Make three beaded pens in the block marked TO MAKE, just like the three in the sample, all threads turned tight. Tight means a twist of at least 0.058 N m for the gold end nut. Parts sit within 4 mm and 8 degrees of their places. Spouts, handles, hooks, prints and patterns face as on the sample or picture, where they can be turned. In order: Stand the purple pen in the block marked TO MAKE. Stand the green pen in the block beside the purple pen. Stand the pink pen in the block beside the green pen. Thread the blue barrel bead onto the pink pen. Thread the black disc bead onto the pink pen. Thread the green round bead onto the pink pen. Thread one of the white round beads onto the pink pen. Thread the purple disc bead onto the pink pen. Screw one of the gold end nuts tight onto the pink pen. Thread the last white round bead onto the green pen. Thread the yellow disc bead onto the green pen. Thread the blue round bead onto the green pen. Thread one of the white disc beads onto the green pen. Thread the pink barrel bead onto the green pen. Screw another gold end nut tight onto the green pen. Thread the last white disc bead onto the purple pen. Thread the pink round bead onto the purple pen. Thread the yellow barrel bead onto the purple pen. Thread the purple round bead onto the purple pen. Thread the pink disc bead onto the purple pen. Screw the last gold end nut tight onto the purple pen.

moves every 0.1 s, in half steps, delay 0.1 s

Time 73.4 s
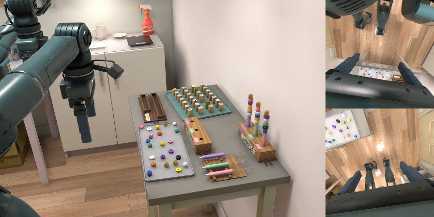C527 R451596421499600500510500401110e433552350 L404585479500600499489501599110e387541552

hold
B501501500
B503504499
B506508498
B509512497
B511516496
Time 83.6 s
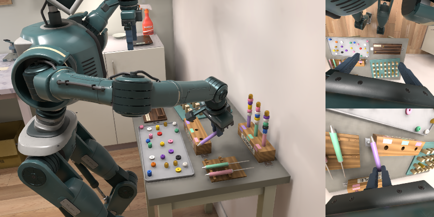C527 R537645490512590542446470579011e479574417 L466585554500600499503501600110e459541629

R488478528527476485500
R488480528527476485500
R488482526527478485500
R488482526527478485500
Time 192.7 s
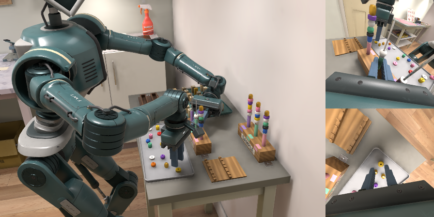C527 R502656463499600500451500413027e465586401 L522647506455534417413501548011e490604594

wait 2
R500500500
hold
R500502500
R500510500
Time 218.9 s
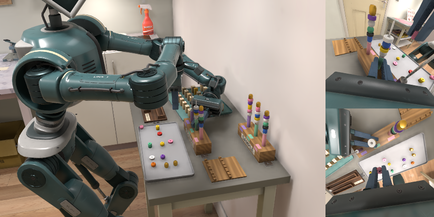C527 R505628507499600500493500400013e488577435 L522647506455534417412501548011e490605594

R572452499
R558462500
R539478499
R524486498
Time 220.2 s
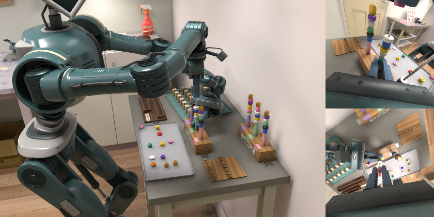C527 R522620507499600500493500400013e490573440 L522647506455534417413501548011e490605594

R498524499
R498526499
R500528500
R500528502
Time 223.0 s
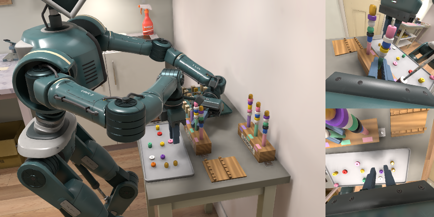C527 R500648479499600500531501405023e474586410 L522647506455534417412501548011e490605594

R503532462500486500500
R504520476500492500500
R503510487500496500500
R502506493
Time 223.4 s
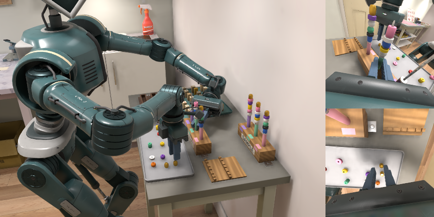C527 R500656471499600500542501409023e468588405 L522647506455534417413501548011e490605594

hold
R500500500
hold
hold
R500510500
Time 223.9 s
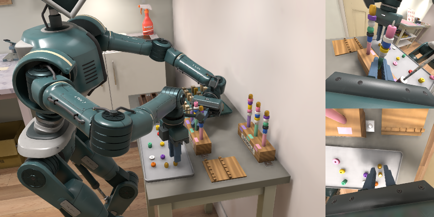C527 R501656470499600500542501409023e468589404 L522647506455534417413501548011e490605594

R500522500
R500528500
R500524502
R500514502
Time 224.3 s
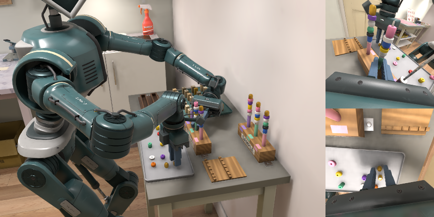C527 R501661470499600500542501409023e468590405 L522647506455534417413501548011e490605594

R500508500
hold
hold
R500500500500500500484
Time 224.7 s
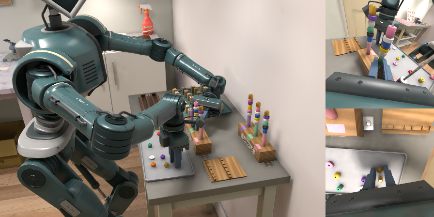C527 R501662470499600500542501409023e468591405 L522647506455534417413501548011e490605594

hold
hold
hold
R500498500
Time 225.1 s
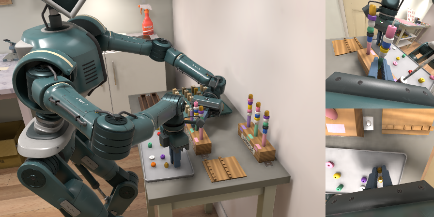C527 R501662470499600500542501409013e468591405 L522647506455534417413501548011e490605594

R500488500
R499474502500498500500
R500452516500496500500
R500436535500492500500
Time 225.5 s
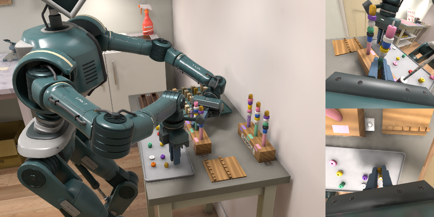C527 R500659470499600500543501410013e468590405 L522647506455534417413501548011e490605594

R507428552498490500500
R515426562500488500500
R525426568500486500500
R529428567500486500500e544462561
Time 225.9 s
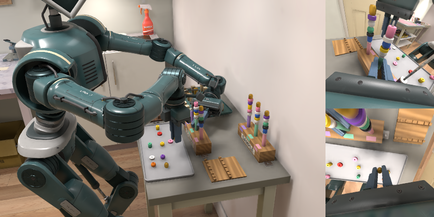C527 R503644481499600500550500413013e475585411 L522647506455534417413501548011e490605594

R535430567500486500500e540458562
R541434566500486500500e537464567
R545436565500486500500
R548438562500486500500
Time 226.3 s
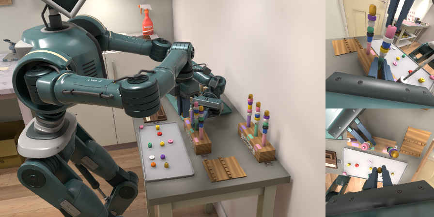C527 R511629495499600500559500419013e484577424 L522647506455534417413501548011e490605594

R544448551500488500500
R537462540500492500500
R528474528501494498500
R516484517
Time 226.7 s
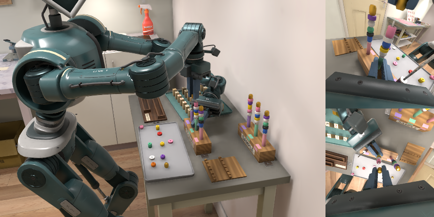C527 R520619505498600499565501424013e489572438 L522647506455534417413501548011e490605594

R510492508
R505496503500498500500
hold
R500500500500500500500
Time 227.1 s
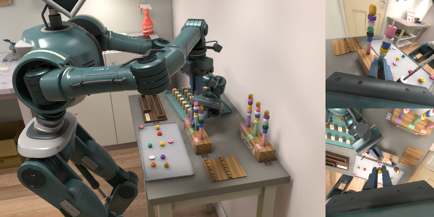C527 R522617507499600500566501425013e489571441 L522647506455534417413501548011e490605594

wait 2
R500506500500492500500
R500510500500484500500
R498516499500474500500
R497520497500468500500
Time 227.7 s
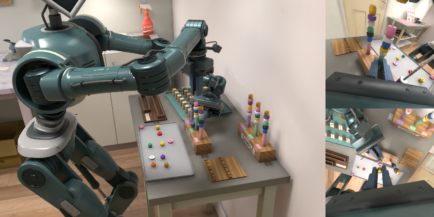C527 R522618507499600500570501429013e490571441 L522647506455534417413501548011e490605594

R498518499500476500500
R500514498500488500500
R500514500
R500514500
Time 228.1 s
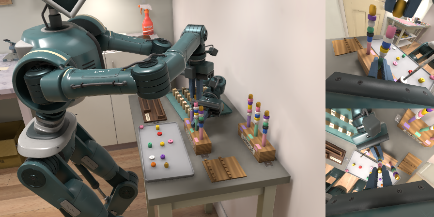C527 R521622507499600500581501441013e490573440 L522647506455534417413501548011e490605594

hold
R500502500
hold
hold
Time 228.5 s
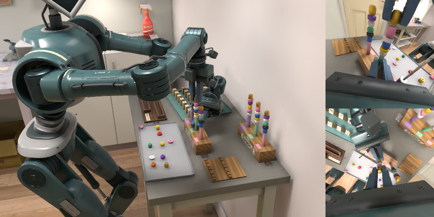C527 R521624507499600500581501442013e490574440 L522647506455534417413501548011e490605594

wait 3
R500498500
hold
hold
R500498500500524500500
R500498500500552500500
R500498500500582500500
R500500500500602500500
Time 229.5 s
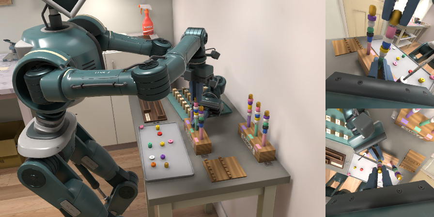C527 R521624507499600500570501428013e490574440 L522647506455534417413501548011e490605594

R500500500500612500500 L500502500
R500500500500614500500e498486499
R500498500500612500500
R500498500498612500500
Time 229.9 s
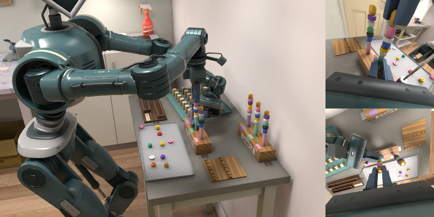C527 R521624507499600500499500400013e489573440 L522647506455533417413501549011e490605594

R500498500498614500500
R500500500500614500500
R500500498500612498500
R500498498500614500500
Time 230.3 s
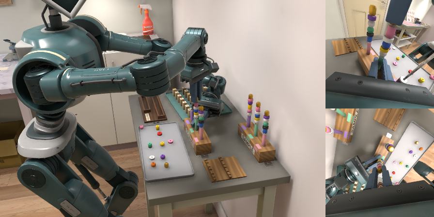C527 R521624507499600500426499432013e489571440 L522647506455533417413501548011e490605594

R500498500500614500500
R502498500500614500500
R500500500500612500500
R500500500500612500500
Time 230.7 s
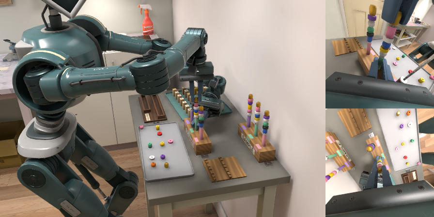C527 R521624507499600500400499509013e489570440 L522647506455534417413501548011e490605594

R500500500498614500500e499486502
R500500500498614500500
R500500500498612499500
R502500500500614498500
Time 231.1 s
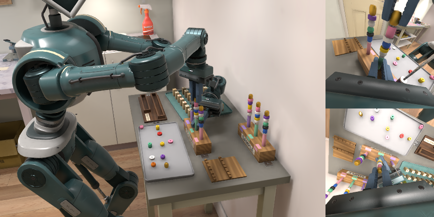C527 R521624507498600500438499579013e489568440 L522647506455533417413501548011e490605594

R502500500500614500500
R501500498500614500500e496482501
R500500500500612498500
R500500500500612498500
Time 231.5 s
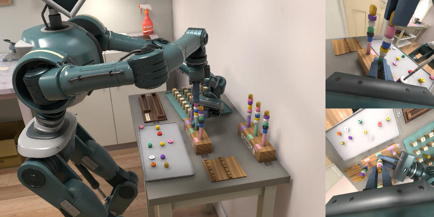C527 R521624507499600500516500599013e488566440 L522647506455534417412501548011e490605594

R500500500500612500500
R502500500500614500500
R502500500500614500500
R502500500500610500500
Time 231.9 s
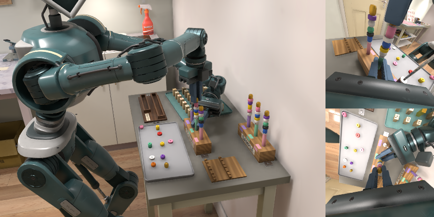C527 R521624507499600500583501555013e488563441 L522647506455534417412501548011e490605594

R500500500500594500500
R500500500500570500500
R500500500500538500500
hold
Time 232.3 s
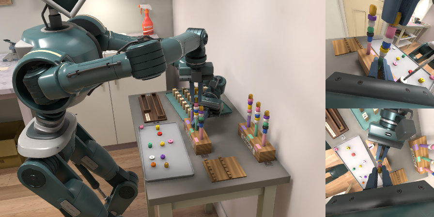C527 R521624507499600500600501491013e487561441 L522647506455534417413501548011e490605594

hold
hold
R500500500500500500510
hold
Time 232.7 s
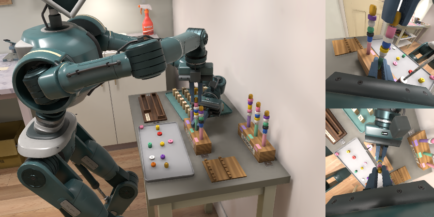C527 R521624507499600500599501485013e487561441 L522647506455534417412501548011e490605594

hold
hold
R500500500500486498500
R500500500500462498500
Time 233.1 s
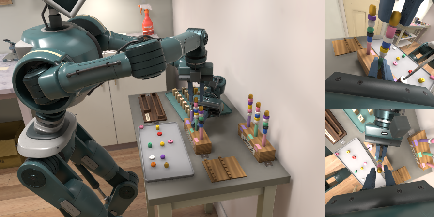C527 R521624507499600500599501486023e487561441 L522647506455534417413501548011e490605594

R500500500500434500500
R500500500499408502500
R500500500500392500500e502506500
R500500500500386500500
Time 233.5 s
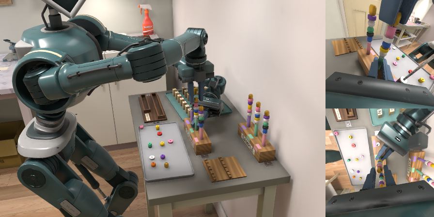C527 R521624507499600500592501539023e488562441 L522647506455534417413501548011e490605594

R500500500500386500500
R500500500500388500500
R500500500500388500500
R500500500500386500500
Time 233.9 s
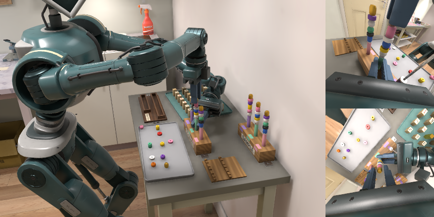C527 R521624507499600500534500594023e488565441 L522647506455534417413501548011e490605594

R500500500500386500500
R500500500500386500500
R500500500500386500500
R500500500500386500500
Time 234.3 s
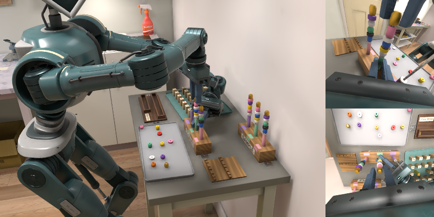C527 R521624507499600500454500589023e489567440 L522647506455534417413501548011e490605594

R500500500500386500500
R500500500500386500500
R500500500500386500500
R500500500500386500500
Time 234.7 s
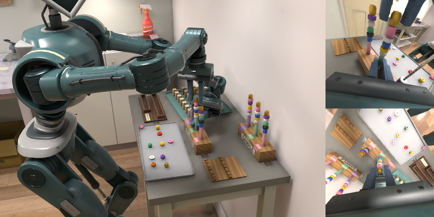C527 R521624507499600500403499526023e489570440 L522647506455534417413501548011e490605594

R500500500500386500500e500502498
R500500500500386500500
R500500500500386500500
R500500500500386500500
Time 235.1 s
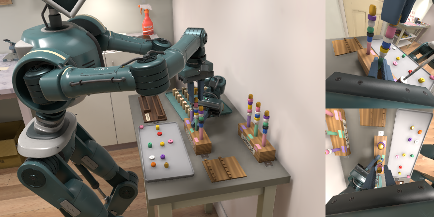C527 R521624507499600500416499447023e489571440 L522647506455534417413501548011e490605594

R500500500500386500500
R500500500500386500500
R500500502500386500500
R500500502500386500500
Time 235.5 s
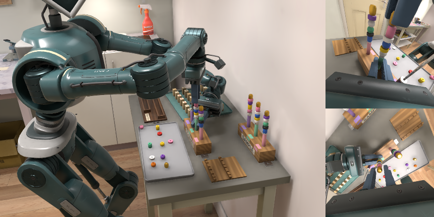C527 R521624507499600500483500402023e489573440 L522647506455534417413501548011e490605594

R500500500498386500500
R500500500498386500500
R500500500500398500500
R500500500500418500500
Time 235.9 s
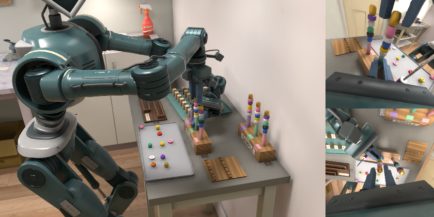C527 R521624507499600500560500420023e490574440 L522647506455534417413501548011e490605594

R500500500500446500500
R500500500500474500500
R500500500
hold
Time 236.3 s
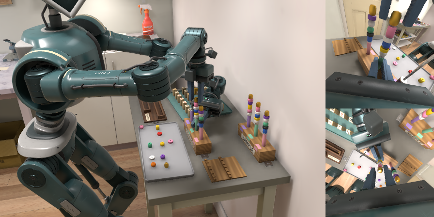C527 R521624507499600500583501444023e490575440 L522647506455534417413501548011e490605594

R500500500500502500484
hold
hold
hold
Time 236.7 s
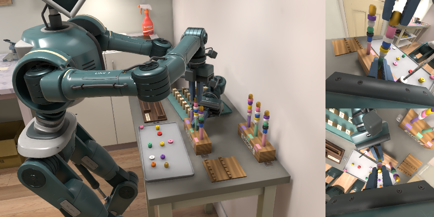C527 R521624507499600500583501444013e490575440 L522647506455534417413501549011e490605594

hold
hold
R500500500500512500500
R500500500500538500500
R500500500500568500500e500492502
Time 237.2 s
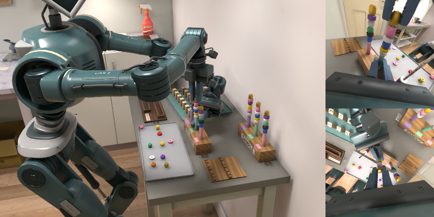C527 R521624507499600500579501438013e490575440 L522647506455534417413501549011e490605594

R500500500500594500500
R500500500500608500500
R500500500500614500500
R500500500500614500500
